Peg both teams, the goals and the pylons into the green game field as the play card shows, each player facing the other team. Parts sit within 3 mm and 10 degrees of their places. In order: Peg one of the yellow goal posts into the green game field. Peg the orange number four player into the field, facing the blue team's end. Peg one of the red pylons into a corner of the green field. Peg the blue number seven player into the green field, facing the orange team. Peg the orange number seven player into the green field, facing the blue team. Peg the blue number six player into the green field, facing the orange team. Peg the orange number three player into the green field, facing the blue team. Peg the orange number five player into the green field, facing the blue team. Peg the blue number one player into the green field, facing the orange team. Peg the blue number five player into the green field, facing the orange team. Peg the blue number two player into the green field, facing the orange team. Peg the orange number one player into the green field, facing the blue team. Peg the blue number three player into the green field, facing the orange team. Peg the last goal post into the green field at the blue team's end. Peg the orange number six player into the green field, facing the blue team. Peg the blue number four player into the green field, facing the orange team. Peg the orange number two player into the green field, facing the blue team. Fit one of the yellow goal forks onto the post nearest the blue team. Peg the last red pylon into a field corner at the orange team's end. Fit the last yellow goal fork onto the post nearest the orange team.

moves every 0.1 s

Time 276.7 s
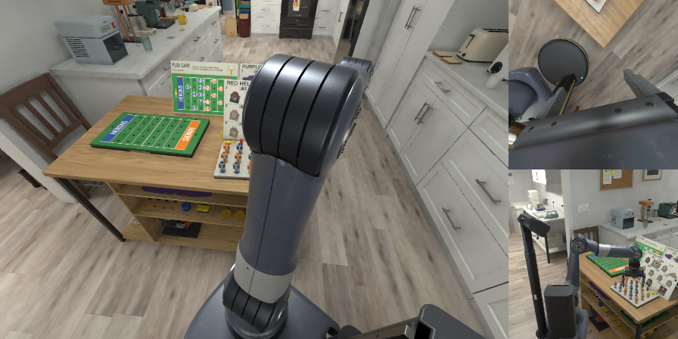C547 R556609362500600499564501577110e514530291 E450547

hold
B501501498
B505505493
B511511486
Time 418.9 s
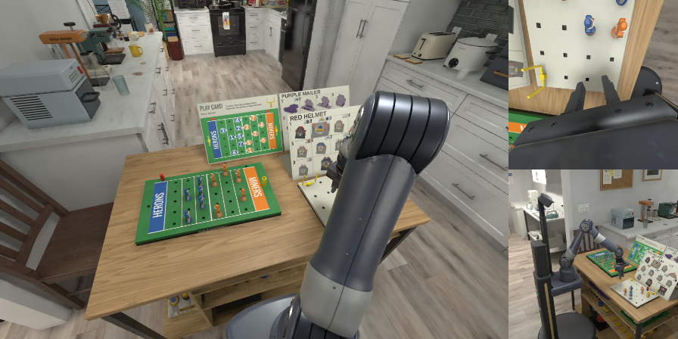C544 R584655372511599508562500422034e552542307 E486544

R565500504501518498500
R563500504501516498500
R562501503501514498500
R554505503501512499500
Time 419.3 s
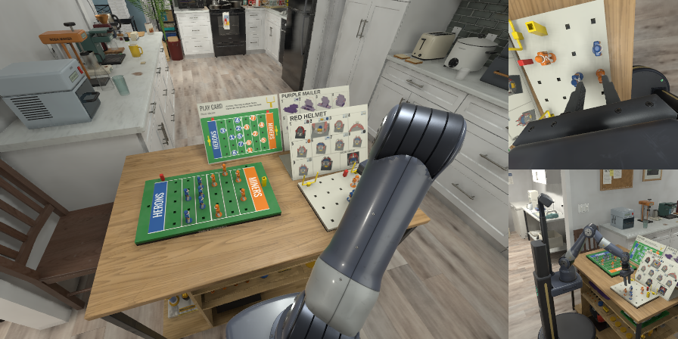C544 R609655374514599506544499410034e564549311 E486544

R542508502501509499500
R526510501501506499500
R511509501
R503505501500501499500
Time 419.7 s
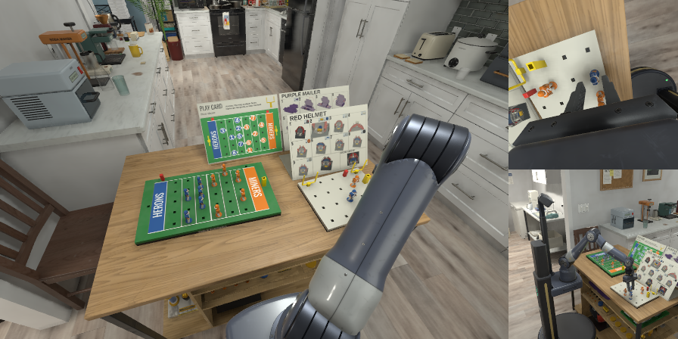C544 R624660374516599506533500406034e571555314 E486544

R500501500
hold
hold
hold
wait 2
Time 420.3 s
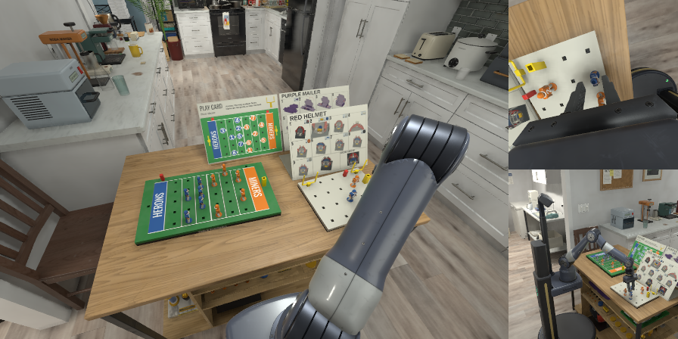C544 R624660375516599505532500405034e571555314 E486544

R498499499
hold
hold
hold
R499508499
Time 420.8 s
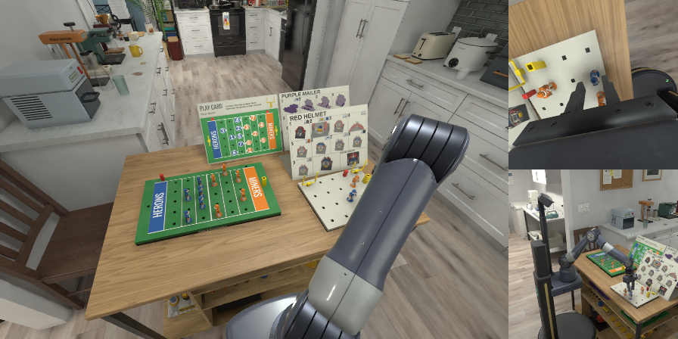C544 R624660374516599505532500405034e571555314 E486544

R499516499
R499524499
R500526499
R500521499
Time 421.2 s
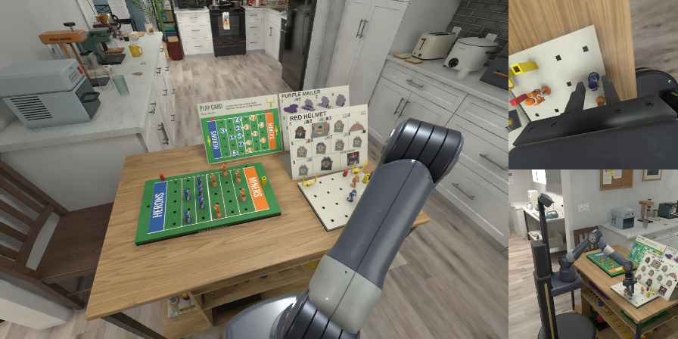C544 R624668374516599505532500405034e574559317 E486544

R500512499
R500506499
hold
hold
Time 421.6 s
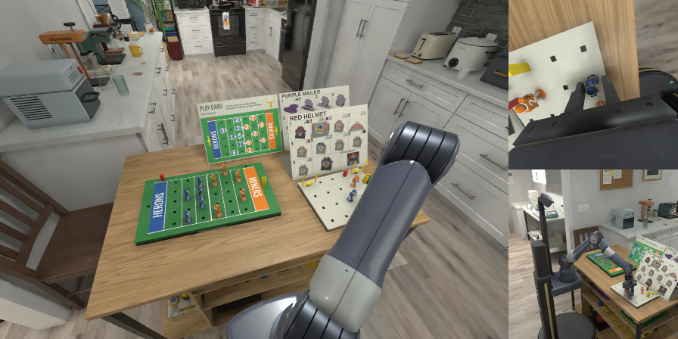C544 R624673374516599505532500405034e575561318 E486544

R499498500501500500466
hold
hold
hold
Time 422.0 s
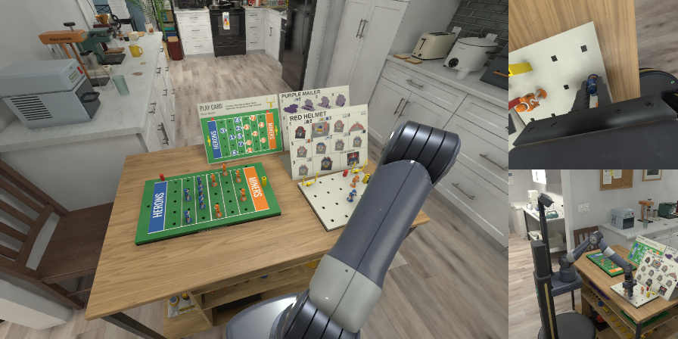C544 R624673374516599506532501405015e574561318 E486544

hold
hold
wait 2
R500496499
R500492499
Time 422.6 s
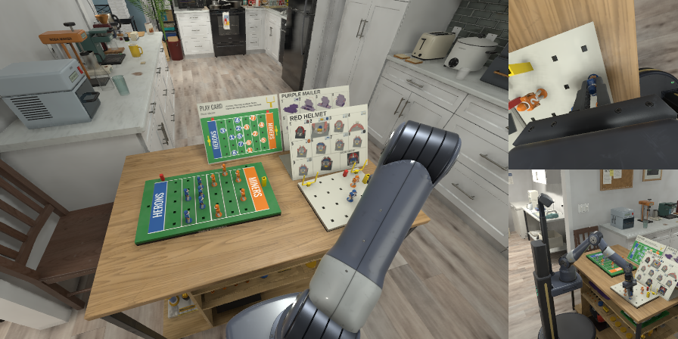C544 R624672374516599506532501405014e574560318 E486544

R500484499
R498477499
R494469500499498500500
R486465501499495500500
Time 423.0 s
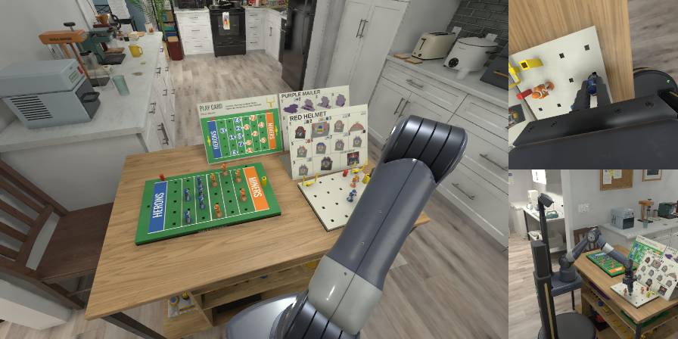C544 R622661374516599506534500406014e571556315 E486544

R470465502499493500500
R455469503499492501500
R444478505499491501500
R440487505499490501500
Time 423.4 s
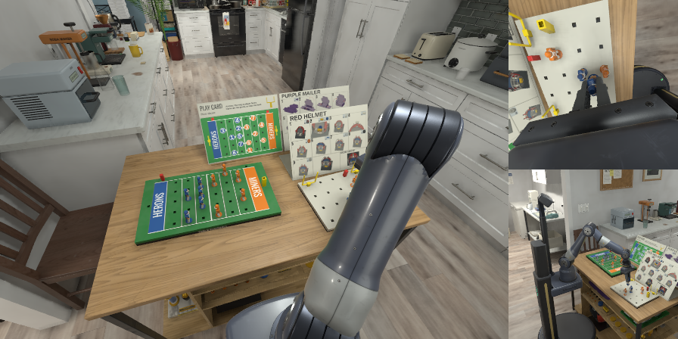C544 R602650376515599507546499411014e560547310 E486544

R436493506499489501500
R436497506500488502500
R435500506500488502500
R436500505499487501500
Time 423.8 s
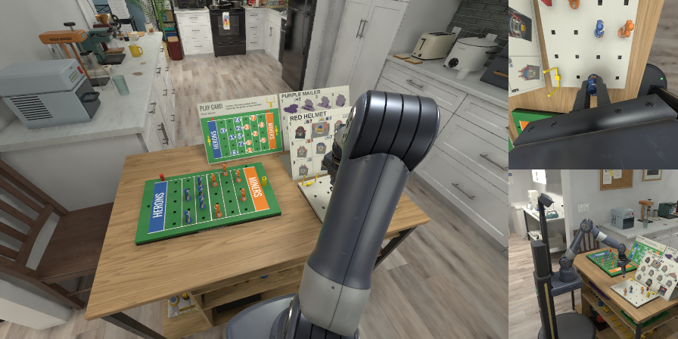C544 R575649379512599508561499421014e548542308 E486544

R436500505499487501500
R436500506500486502500
R436500506500486502500
R436500506500486501500
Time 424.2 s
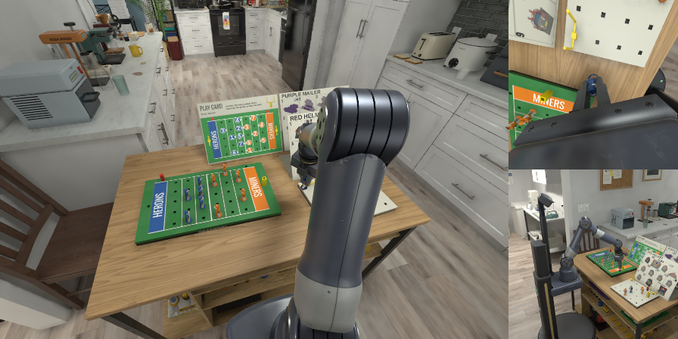C544 R547649381509599510576499435014e537540307 E486544

R436499506500486501500
R436499506500485501500
R437500506500485501500
R437500506500485501500
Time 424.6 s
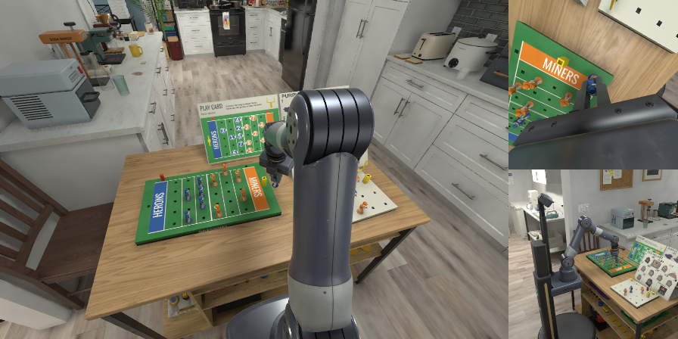C544 R520649384507599511588499453014e527541308 E486544

R437500506500485501500
R437499506500486501500
R437499506501486501500
R437499506501486501500
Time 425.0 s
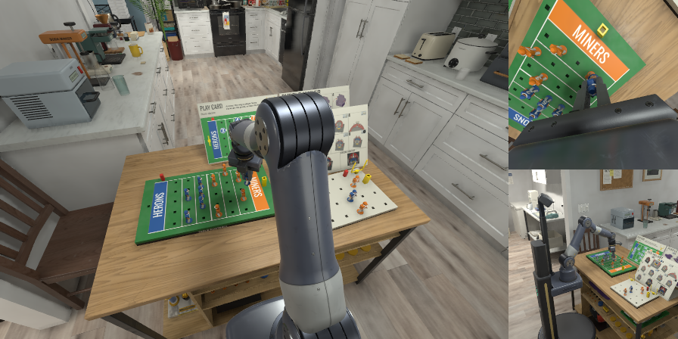C544 R492649386504599513596500474014e517544311 E486544

R436500506501486501500
R437500506501486501500
R437499506501486501500
R438498506501487501500
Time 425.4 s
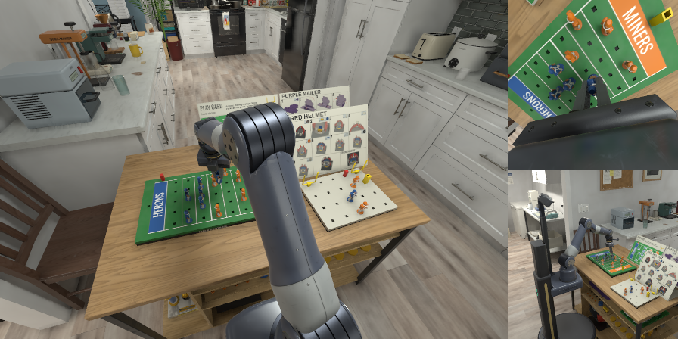C544 R468649389501599514600500491014e504550315 E486544

R437499506501487501500
R438500505501488500500
R438502505501489500500
R439505506502490501500
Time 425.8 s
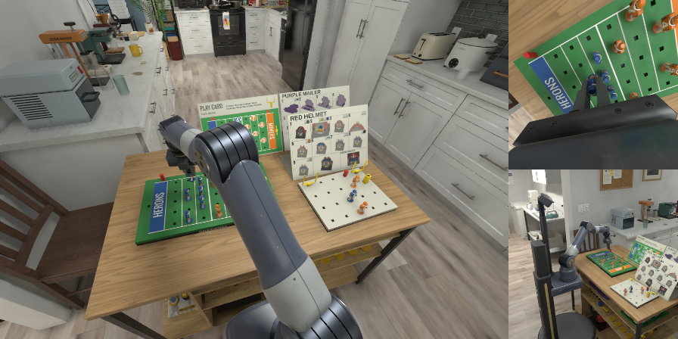C544 R437650391498599515599500511014e490561319 E486544

R443513506502490501500
R448521505501491500500
R464527503501493500500
R480528502501495501500
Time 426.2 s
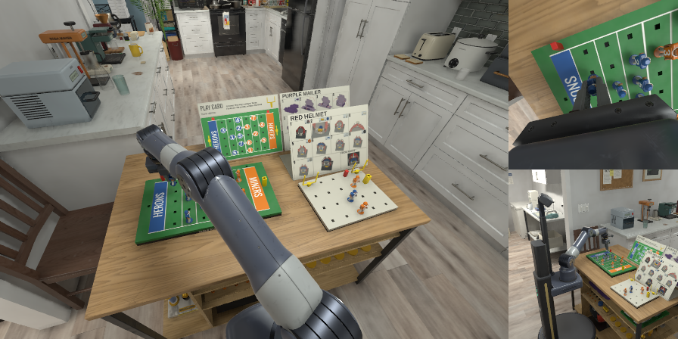C544 R418660393497599516597499523014e478579323 E486544

R493520501
R498513500
R501506499
R502501499500499500500
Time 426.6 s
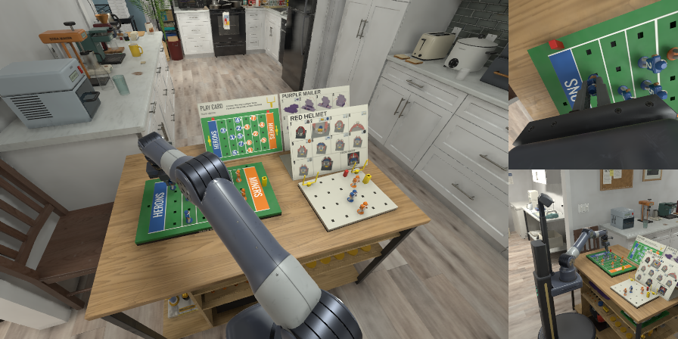C544 R416665393496599516597500525014e476583324 E486544

hold
R501499500
hold
hold
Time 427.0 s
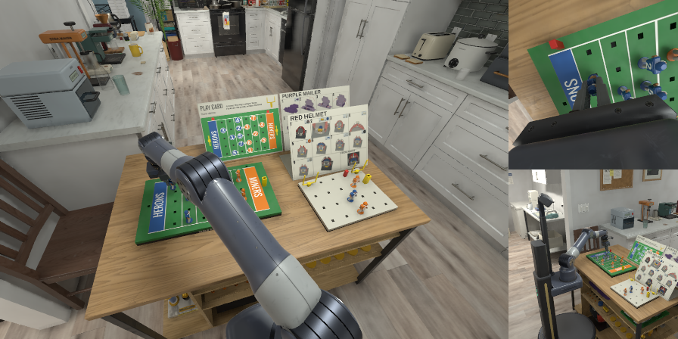C544 R416665393496599516597500525014e476583325 E486544

R502502500
R503504501500501500500
R502506501
R501505500
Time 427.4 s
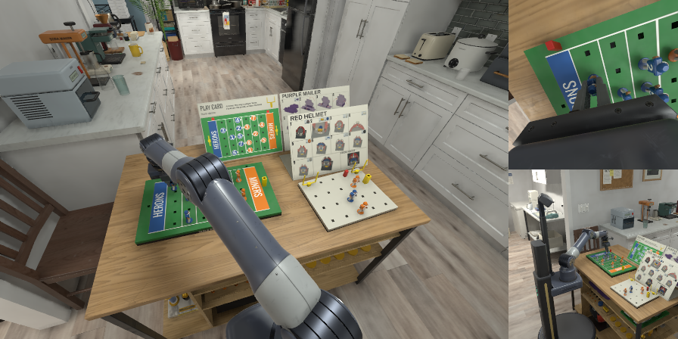C544 R417667394496599516597500524014e476585325 E486544

R501505499
R501505499
R501506500
R501506500
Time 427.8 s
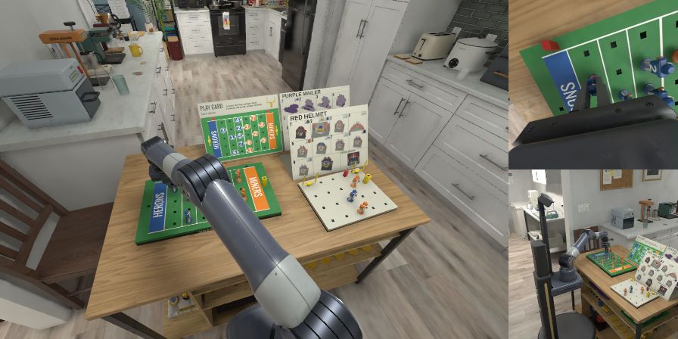C544 R417670394496599516597500524014e475586325 E486544

R500505499
R500504499
R500502499
hold
hold
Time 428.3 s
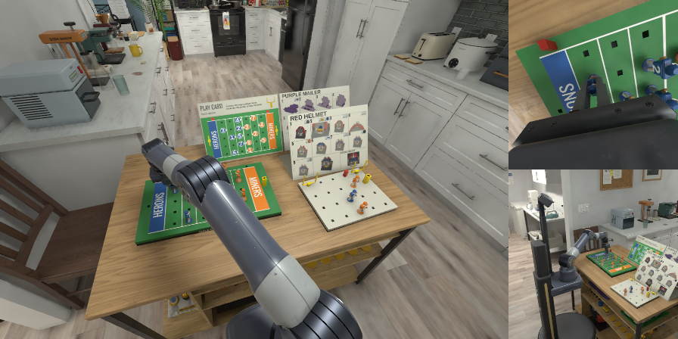C544 R417672394497599516597499524014e475587326 E486544

R501500499500500501515
hold
hold
R501498500
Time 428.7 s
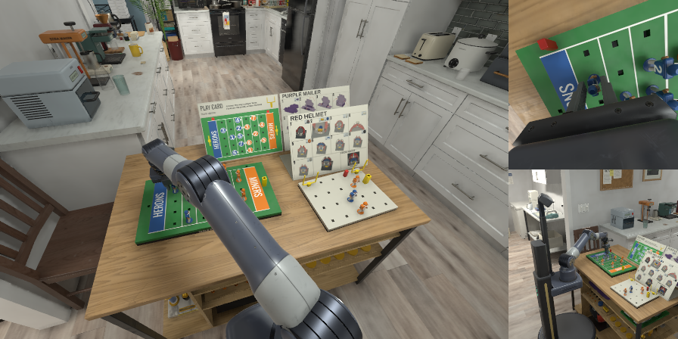C544 R417672394496599516597500524029e475587326 E486544

hold
hold
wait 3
R503498499
hold
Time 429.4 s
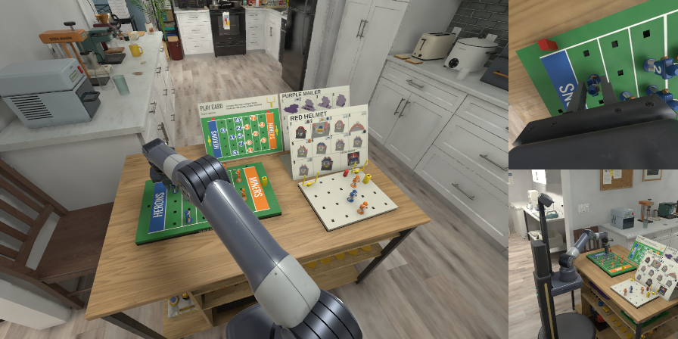C544 R417672394496599516597500524029e475586326 E486544

hold
hold
R501493499
R501485499
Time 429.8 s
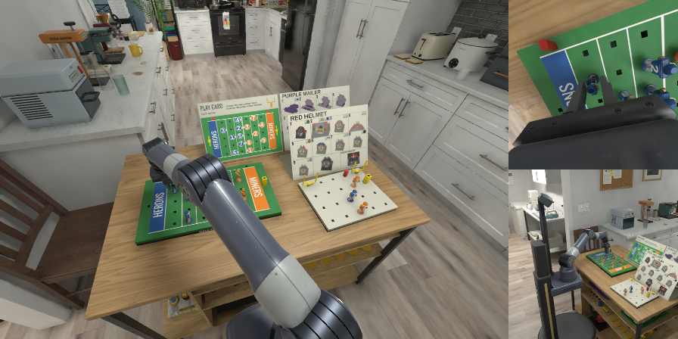C544 R417670394496599516597500524029e475586325 E486544

R502473499
R506464500
R523466501501499500500
R543475503501499500509
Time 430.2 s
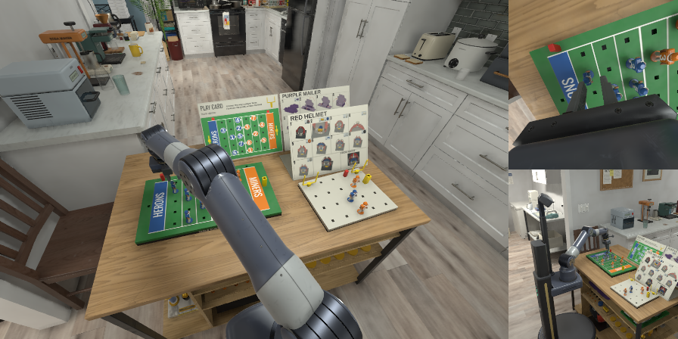C544 R424657394496598517597500525029e479577324 E486544

R557486504501500500500
R562494504501500500500
R564498503501499500500
R563499503501499500500
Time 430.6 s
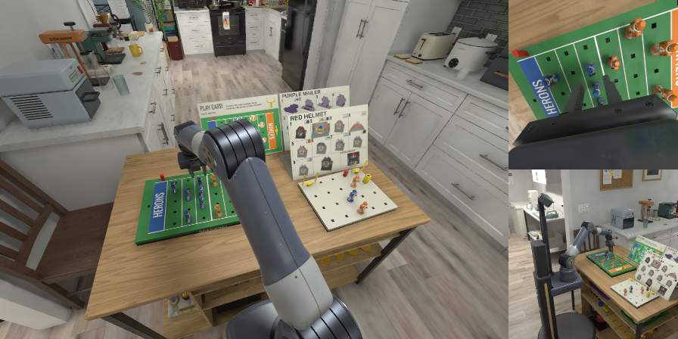C544 R450655396495598519597500526038e494561321 E486544

R563499504501500500500
R563499504502500500500
R564499504
R563499504501499500500
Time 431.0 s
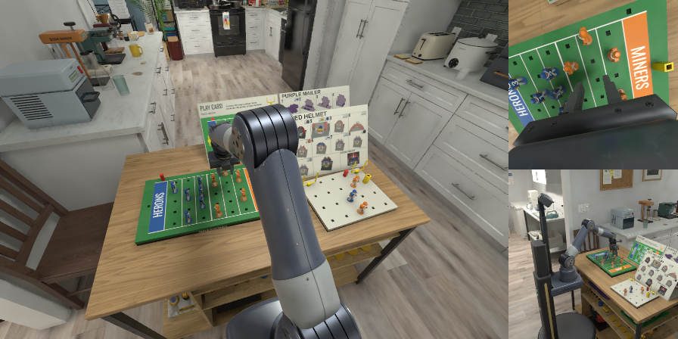C544 R477655399494598521596500527038e507553320 E486544

R564500504502499500500
R563499504
R563499504502499500500
R563499504
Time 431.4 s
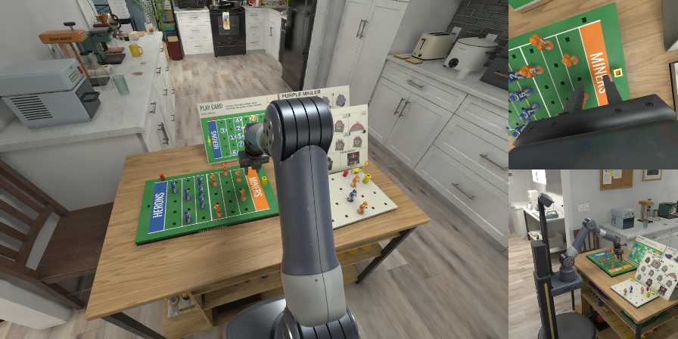C544 R503655401493597523596500528038e520549319 E486544

R564499503502500500500
R563499504502500500500
R562500504502499500500
R563499504
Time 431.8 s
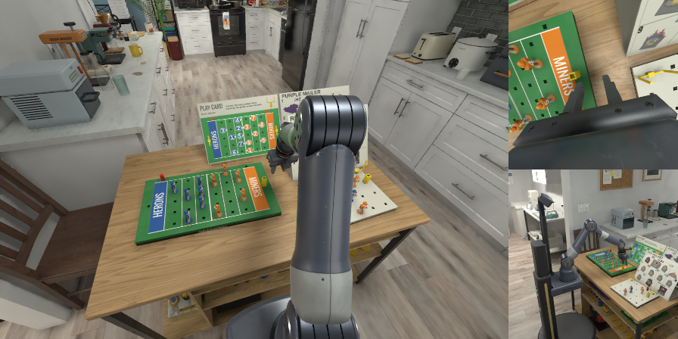C544 R530655403492596525596500529038e532548319 E486544

R563499504502499500500
R562499504
R563500504502500500500
R563499504502500500500
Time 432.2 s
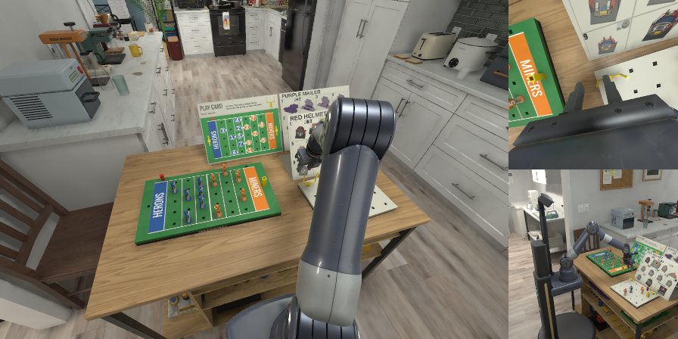C544 R557655405491596528595500530038e545549320 E486544

R563499503502499500500
R562499504
R562500504501500500500
R562499504502500500500
